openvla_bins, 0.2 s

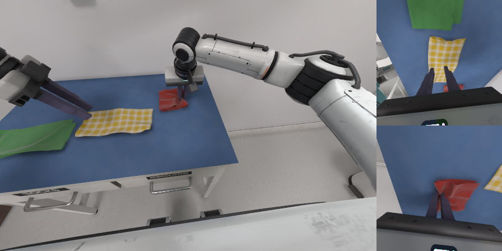R -27 -129 575, -9 29 95, -99 9 -12, 10. L -333 -47 418, 40 45 80, -34 -74 58, 32. Base. Head -7 52. Camera 1149, 0 -62 -78

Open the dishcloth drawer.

128 128 128 128 128 128 14 128 128 128 128 128 128 64 128 128 128 128 128
